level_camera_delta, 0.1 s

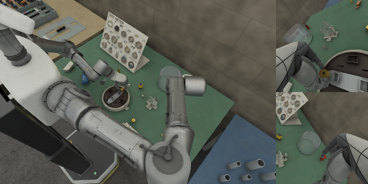R 223 732 471, 0 100 0, 23 0 97, 54, tips 11 2 134, 16 99 135, 7 47 80, -11 43 71. L -104 975 648, -1 100 -1, -100 -1 0, 14, tips 15 -30 134, 16 -72 136, 7 -48 76, -11 -44 71. Base. Camera 1044, 0 84 54, 100 -1 0

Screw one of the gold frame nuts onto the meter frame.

R501500500500500500501t500500500i500500500m500500500r500500499 L501501500501486499495t501495499i501507498m500501504r500500500 B500500500
